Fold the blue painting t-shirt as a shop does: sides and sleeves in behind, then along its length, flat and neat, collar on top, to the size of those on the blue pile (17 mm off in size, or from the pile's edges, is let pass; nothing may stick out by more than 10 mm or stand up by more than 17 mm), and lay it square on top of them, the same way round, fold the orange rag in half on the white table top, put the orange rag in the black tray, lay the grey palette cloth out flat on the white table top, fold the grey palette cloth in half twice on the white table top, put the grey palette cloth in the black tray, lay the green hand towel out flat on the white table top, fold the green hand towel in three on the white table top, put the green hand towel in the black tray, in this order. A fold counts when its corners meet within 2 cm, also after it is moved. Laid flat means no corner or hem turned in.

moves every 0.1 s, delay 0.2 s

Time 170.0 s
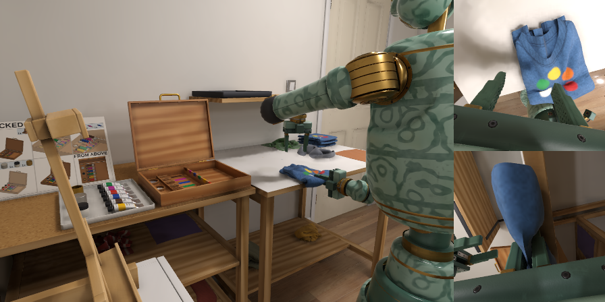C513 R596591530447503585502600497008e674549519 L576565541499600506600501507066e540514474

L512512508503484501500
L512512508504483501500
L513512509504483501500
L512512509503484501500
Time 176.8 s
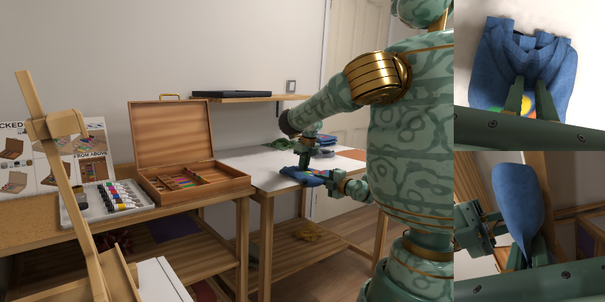C513 R596591530447503585502600497008e674549519 L587589548493599512585500553032e557525479

hold
hold
L500500500
hold
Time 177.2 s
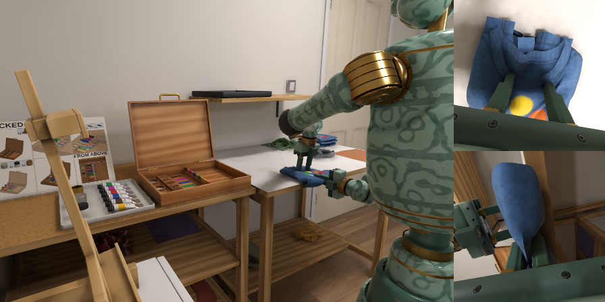C513 R596591530447503585502600497008e674549519 L587589548493599512585500553045e557525479

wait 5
L500500500500500500530
L500501500
hold
hold
hold
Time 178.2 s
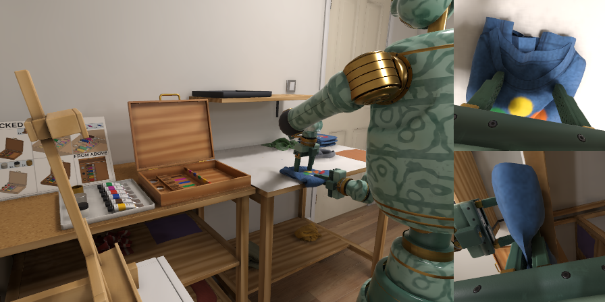C513 R596591530447503585502600497008e674549519 L587590548493599512585500553075e557525479

hold
hold
L500500499500500500533
hold
L500501500
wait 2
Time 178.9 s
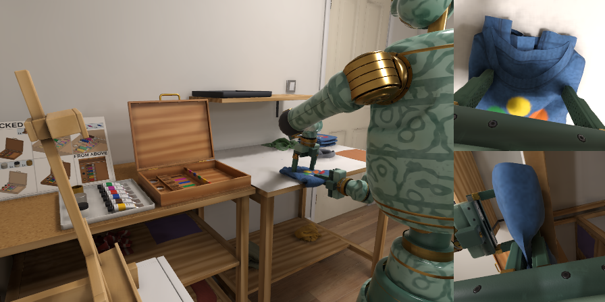C513 R596591530447503585502600497008e674549519 L587590548493599512585500553108e557525479

hold
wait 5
L500487499
L499474499
L498468499
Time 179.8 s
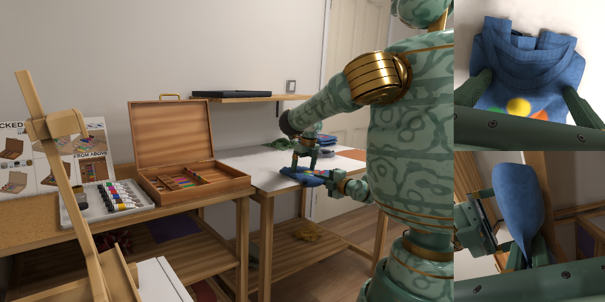C513 R596591530447503585502600497008e674549519 L587590548493599511585500553108e557525479

L498471497501500499500
L495481491506501497500
L493492484511502494500
L491498480514503492500
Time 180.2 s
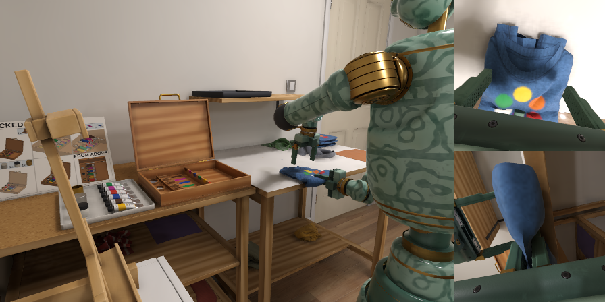C513 R596591530447503585502600497008e674549519 L586577547494599514585498553108e552520479

L491498479515503491500
L491497479515503491500
L491497479514502492500
L491497480514502492500
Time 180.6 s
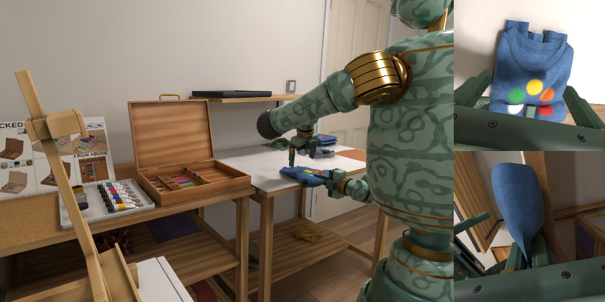C513 R596591530447503585502600497008e674549519 L582576539505594534585478547108e537525465

L492496480514503492500
L491496479515503491500
L491496479515502491500
L491496479514502492500
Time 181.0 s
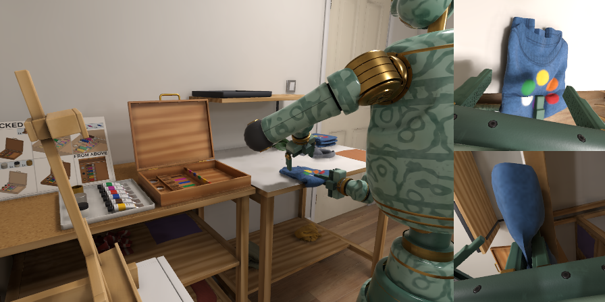C513 R596591530447503585502600497008e674549519 L578574530518583553583459537108e526530446

L492496480514503494500
L494499486511505502500
L498503491506506510500
L500505494504506515500
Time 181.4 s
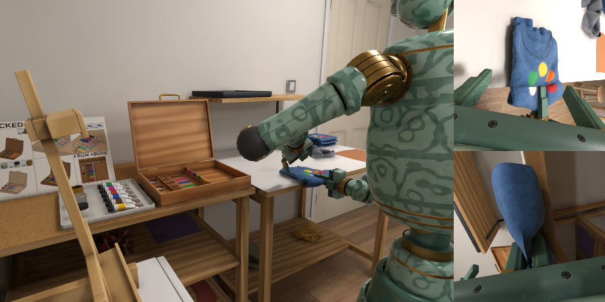C513 R596591530447503585502600497008e674549519 L574572521527568568580445523108e520532426

L500505495504507516500
L499504495504507516500
L499504495504506516500
L500504494504506516500
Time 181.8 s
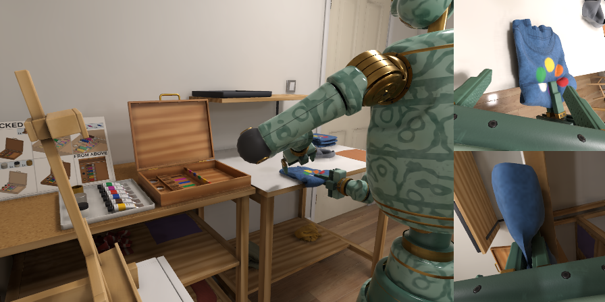C513 R596591530447503585502600497008e674549519 L574574519519568570592463511108e520533423

L500505494504506516500
L499504495504507515500
L500504495504507515500
L500504495504506516500
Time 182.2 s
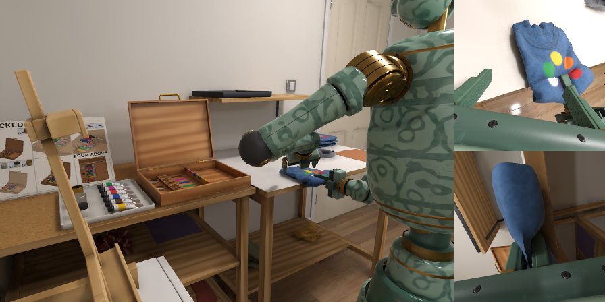C513 R596591530447503585502600497008e674549519 L574576517510568573599485501108e521535422

L500504494504506516500
L500503494504506516500
L499503494504507516500
L500503495504507515500
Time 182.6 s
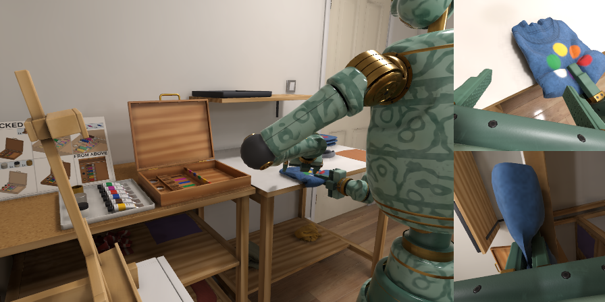C513 R596591530447503585502600497008e674549519 L573578514501565576599509491108e522537421

L500504495504506515500
L500504495504506516500
L500503495504507516500
L500503495505507516500
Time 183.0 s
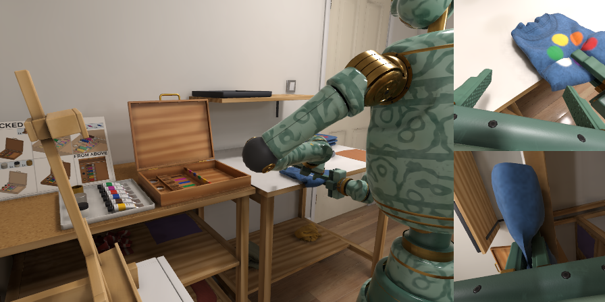C513 R596591530447503585502600497008e674549519 L573580512494559580593532483108e523538420

L500503494505506516500
L500503494504506515500
L500503495504506515500e500500500
L500503495504507516500
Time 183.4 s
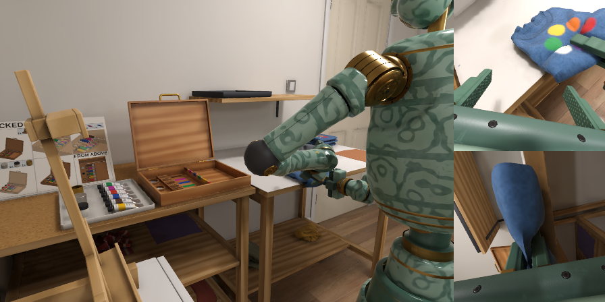C513 R596591530447503585502600497008e674549519 L573581510489552585581555477108e524540418

L501502495504507516500
L501503494504506516500
L501503494504506515500
L501503495504507515500
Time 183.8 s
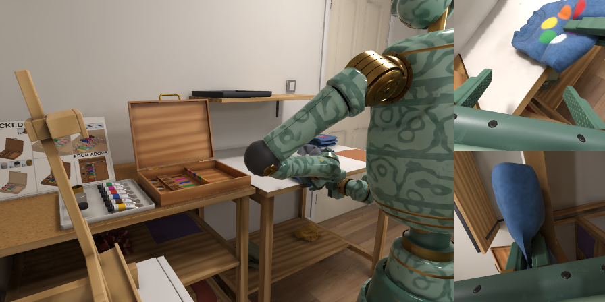C513 R596591530447503585502600497008e674549519 L573582508486544589563573474108e524540418

L501503495504507516500
L501503495504506516500
L502503495505506515500
L506507495507505514500
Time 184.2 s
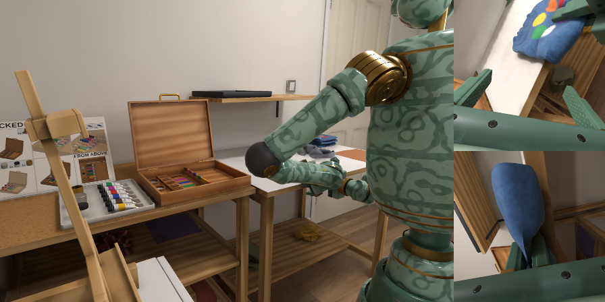C513 R596591530447503585502600497008e674549519 L574584506485535592541587473108e525541417

L511512494509503514500e512514504
L515514494510502513500
L515513494510502513500
L515513494509502512500
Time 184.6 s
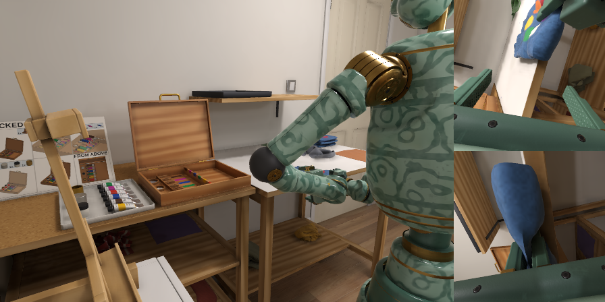C513 R596591530447503585502600497008e674549519 L577588503485522596519596481108e528544417

L514512495509502512500
L509508496506501508500
hold
hold
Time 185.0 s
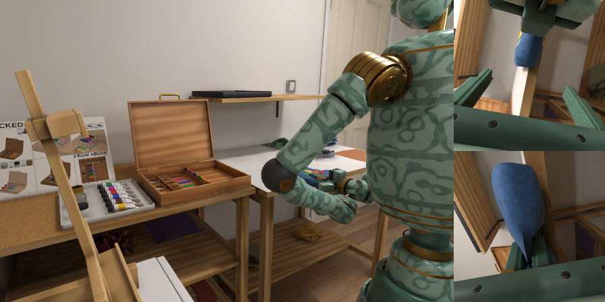C513 R596591530447503585502600497008e674549519 L583593501485506599501600494108e536552419

hold
hold
L500496504494503500460
L501493508488505500460
L501491509486505500460
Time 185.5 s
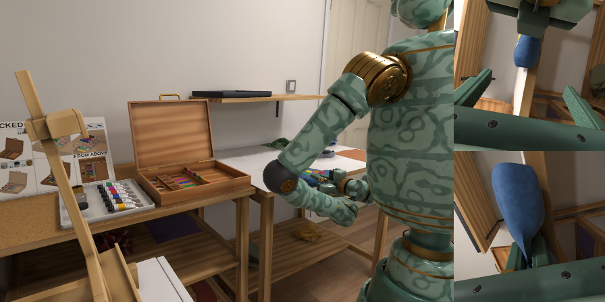C513 R596591530447503585502600497008e674549519 L583593501485505599501600495108e537552419

L502491509485506500478e482481511
L502491508485506500500e483480513
L502491508485506499500
L501490508486505499500
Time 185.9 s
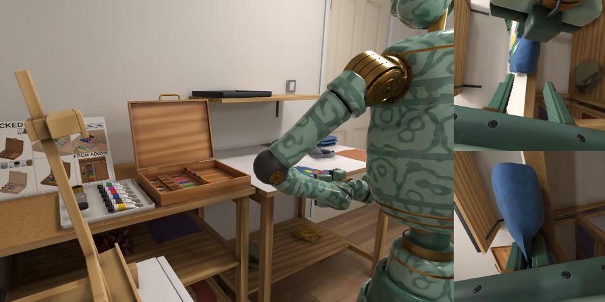C513 R596591530447503585502600497008e674549519 L583590505492524597500597476045e530546422

L501490508486505500500
L501491507485506500500
L501491507485506500500
L501491507486506500500
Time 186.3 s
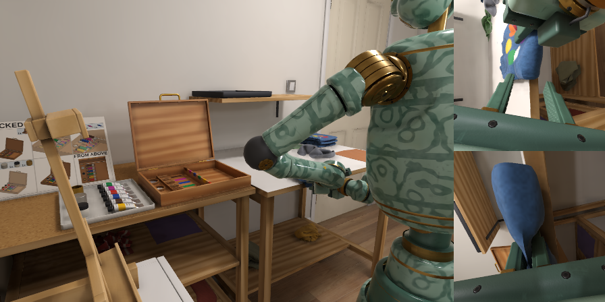C513 R596591530447503585502600497008e674549519 L584586508500544590498590456045e524538427

L502491506487505500500
L501494503491503500500
hold
L500500500
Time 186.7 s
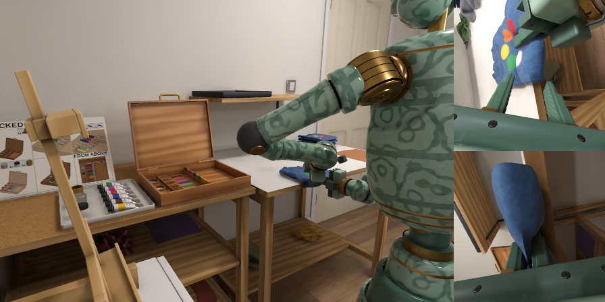C513 R596591530447503585502600497008e674549519 L585582511507562578493579439045e520529434

hold
hold
hold
L500504499506498499533
L500508498513497499500
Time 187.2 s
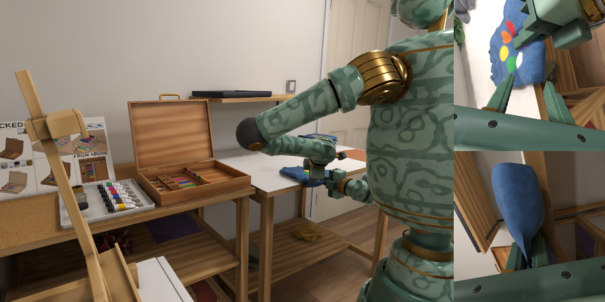C513 R596591530447503585502600497008e674549519 L585582511508564576492577436045e519527436

L500510497515496499500e508521483
L501510497516496499500e510521485
L502510497516496499500
L501510496516496499500
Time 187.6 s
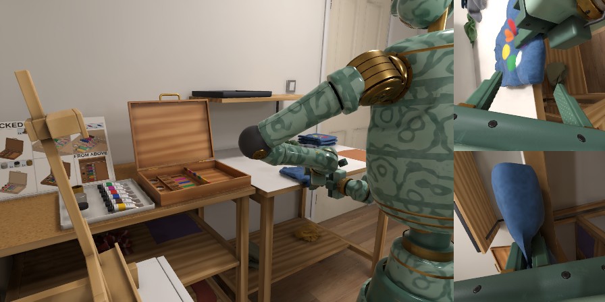C513 R596591530447503585502600497008e674549519 L584585511505553585495585447078e522533431

L500509496515496499500
L500508498515496499500
L500505506513497500500
L501503513510498500500
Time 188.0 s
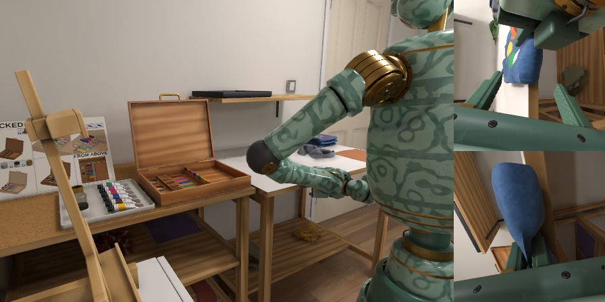C513 R596591530447503585502600497008e674549519 L585589510501532595499595468078e527542425

L500502517509499500500
L500502518509499500500
L499502518508498500500
L499502517508498501500e511507513
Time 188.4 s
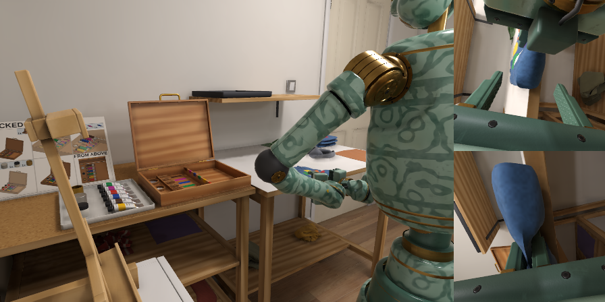C513 R596591530447503585502600497008e674549519 L585591514498516599500599484078e533548426

L500501510
R500500500 L500500503
hold
hold
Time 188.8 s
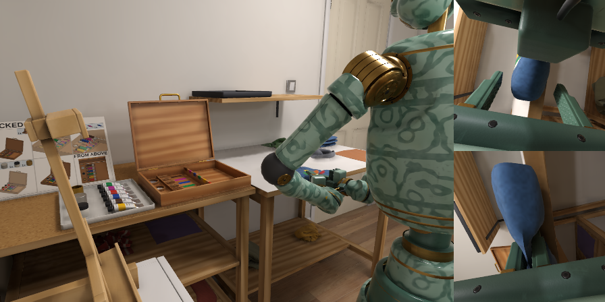C513 R596591530447503585502600497008e674549519 L584592521495505600500600495078e537551430

hold
L500500500500500500460
L500500500500500500460
L500500500500500500460
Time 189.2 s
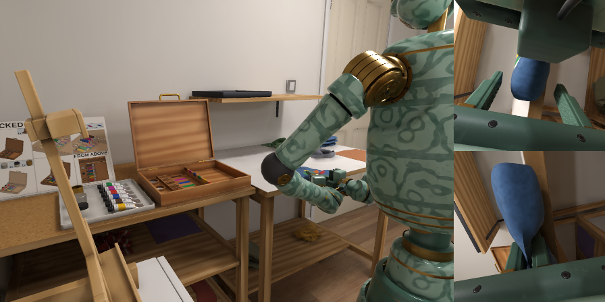C513 R596591530447503585502600497008e674549519 L584592521495506600500600494078e537551430

L501500500500500500490
L501499500500500500490
L500499500500500500490
L500500500500500500494
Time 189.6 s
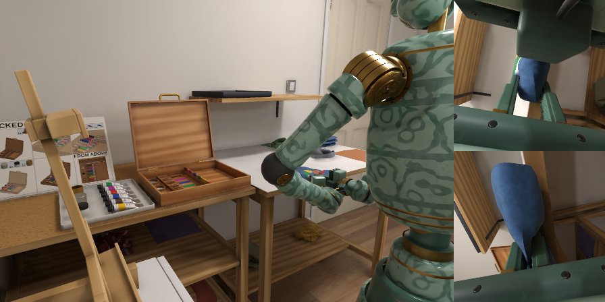C513 R596591530447503585502600497008e674549519 L584592521495505600500600495022e537551430

L500500500
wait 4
L500500499500500500492
L500500499500500500492
L500499500500500500495
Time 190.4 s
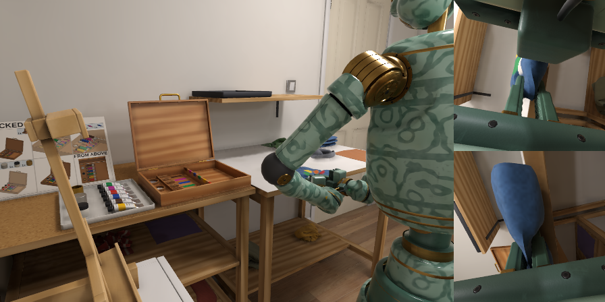C513 R596591530447503585502600497008e674549519 L584592521495505600500600495016e537551430

L500499500500500500495
hold
hold
hold
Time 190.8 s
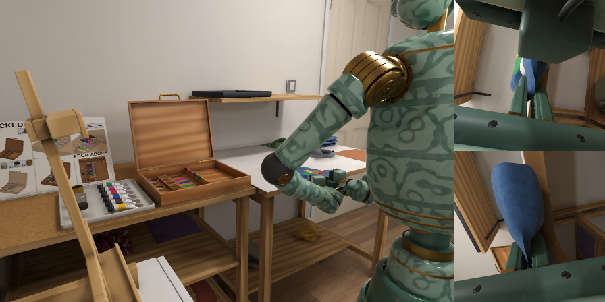C513 R596591530447503585502600497008e674549519 L584592521495505600500600495008e537551430

L500500500
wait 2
L501499497
L502499493500499500500
L502499492500498500500
L502499492500498500500
L503499491500498500500
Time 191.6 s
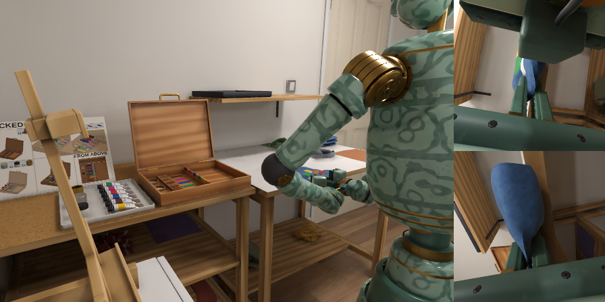C513 R596591530447503585502600497008e674549519 L585592519495506600500600494008e537551429

L503498491501498500500
L503498491501498500500
L502499491
L501500493500499500500
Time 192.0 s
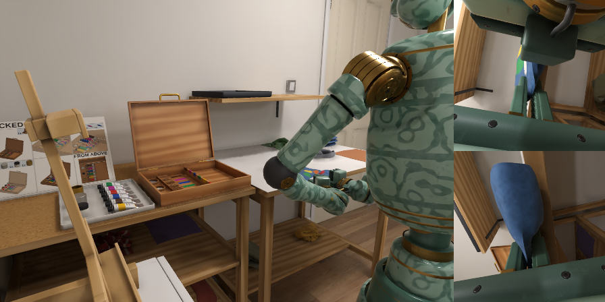C513 R596591530447503584502600497008e674549519 L586591516491505600500600495008e538552427

L500500496
hold
hold
hold
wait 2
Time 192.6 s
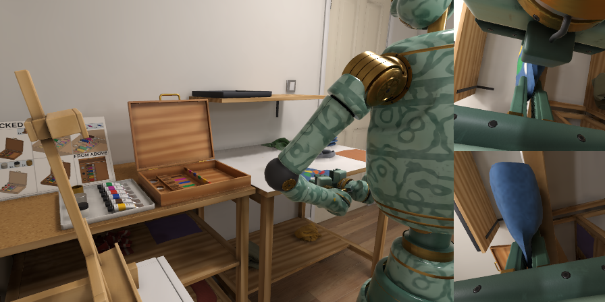C513 R596591529446503584502600497008e674549519 L586591515490505599500600495008e539553426

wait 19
R501499503500501500540
R501499503500501500540
R500499501500500500540
R500500500500500500540
R500500500500500500530
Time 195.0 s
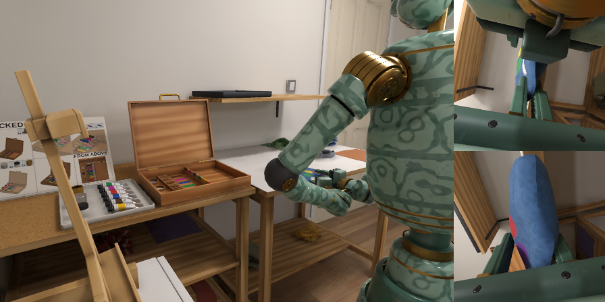C513 R596591530447504585502600497062e674549519 L586591514490505599500600495008e539553425

hold
R500499499
R501500498
R503501499
R509502503500499500500
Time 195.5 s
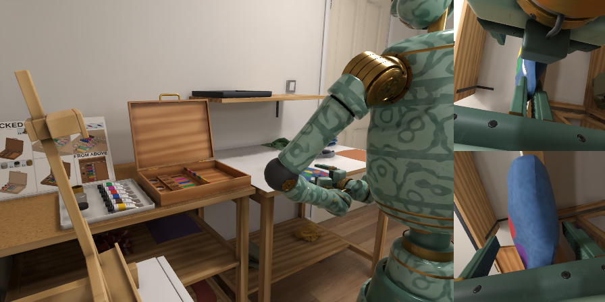C513 R596591530447504584502600497095e674549519 L586591514490505599500600495008e539553425

R515501507500498500500
R517500509500497500500
R517500510
R517501509500498500500
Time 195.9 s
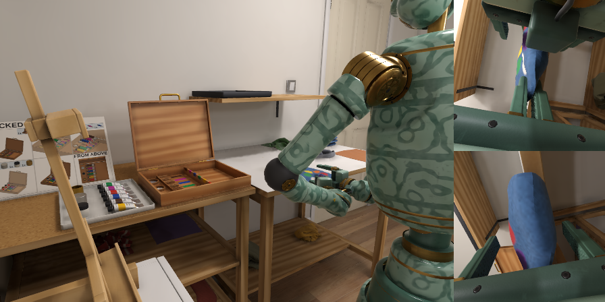C513 R599592531445504584502600497095e677548521 L586591514490505599500600495008e539553425

R517501509500498500500
R517501509500498500500
R515501508500498500500e510492508
R508500505
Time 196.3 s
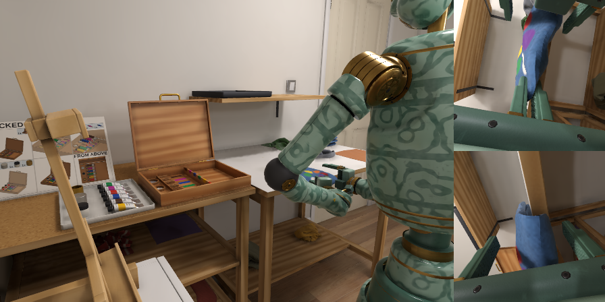C513 R607592536443504582502600497095e684546525 L586591514490505599500600495008e539553425

hold
hold
hold
R501499498500500500460
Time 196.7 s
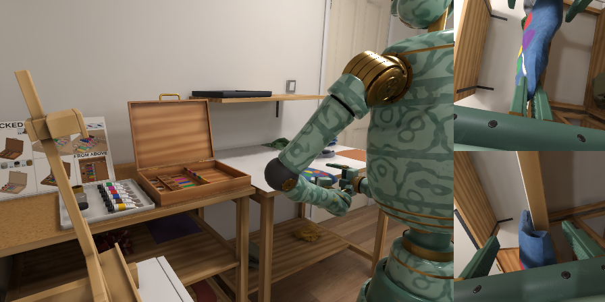C513 R611592538441504581502600497095e687543528 L586591514490505599500600495008e539553425

R502498497500500500460
R502497497501500501460
R501497498500500501460
R501498498500500500460
R501498498500500500490
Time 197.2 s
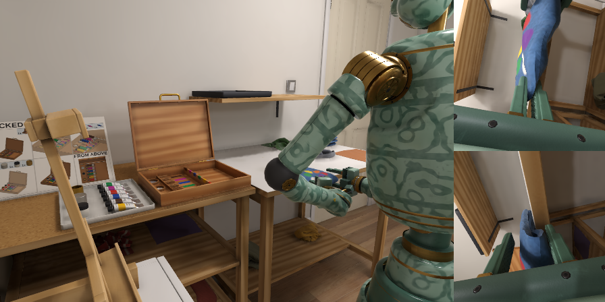C513 R611592537441503581502600497048e688544527 L586591514490505599500600495008e539553425

R501499498500500500495
R501499499500500500495
R501499499500500500495
hold
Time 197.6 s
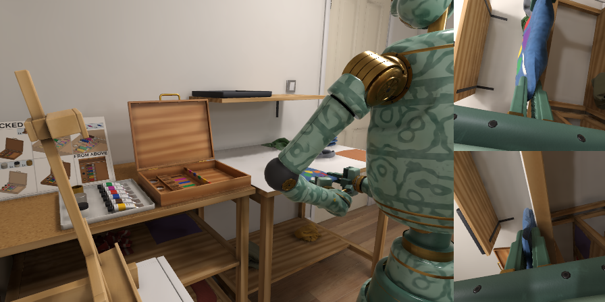C513 R611591536441504581502600497009e688544527 L586591514490505599500600495008e539553425

R500500500
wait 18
L500499500500500500540
L500499500500500500540
L500500500500500500540
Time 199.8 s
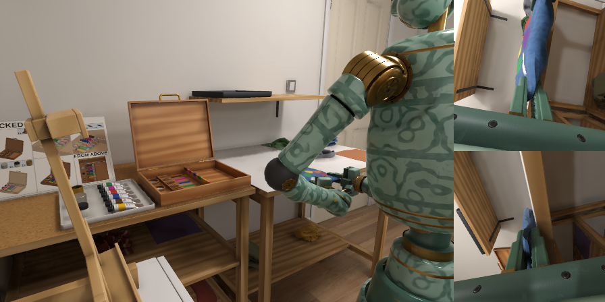C513 R612591536441504581502600497008e688544527 L586591514490505599500600495008e539553425

L500500499500500500540
L501500499500500500540
L501499500500500500513
L500499500
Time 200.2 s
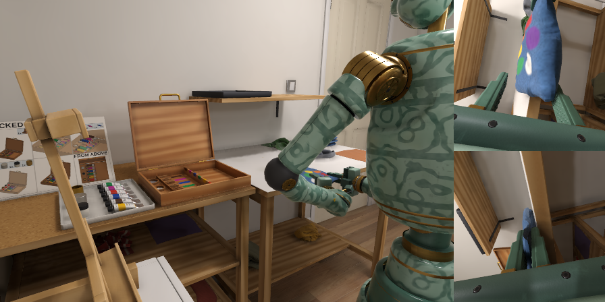C513 R612591536441504581502600497008e688544527 L586591514490505599500600495079e539553425

L500501500
L500502500
L499502502500497500500
L498501505500491500500
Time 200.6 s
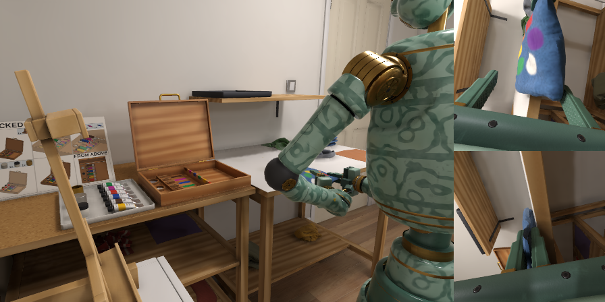C513 R612591536441504581502600497008e688544527 L586591514490505599500600495092e539553425

L498500507500488500500
L497500507501487500500
L497500507501486500500
L498500507501486500500e524512506
